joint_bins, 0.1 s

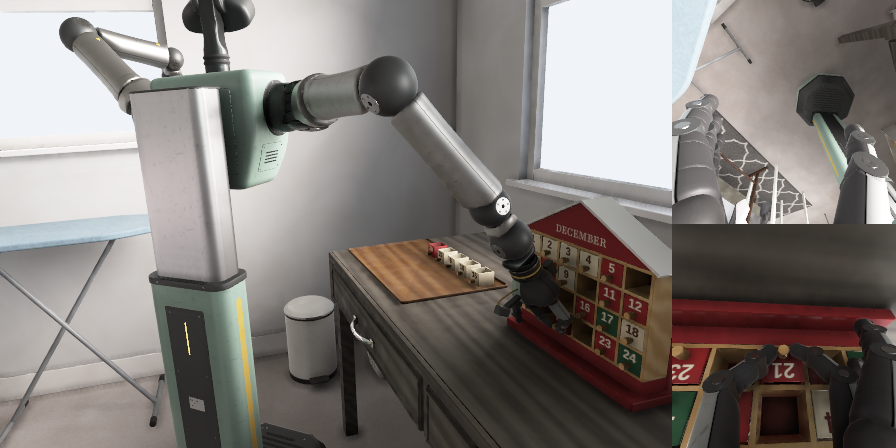R joints 78 133 -136 88 -5 8 4, 28 -790 851, 37 -36 -86, 68 73 -1, 12, tips 0 -16 145, 23 78 145, 0 14 147, -23 78 145. L joints 8 132 0 125 -70 39 -141, 358 430 1197, 0 0 -100, 0 -100 0, 126, tips 0 76 145, 23 -74 147, 0 -74 147, -23 -74 147. Torso joints 797. Base. Camera -940 -756 1303, 88 41 -24, 40 -91 -5

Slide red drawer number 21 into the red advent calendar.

135 132 122 124 137 135 122 45 128 128 128 128 133 125 128 128 128 128 133 125 128 128 128 128 128 128 128 255 128 128 128 128 128 128 128 128 128 128 128 128 128 128 128 128
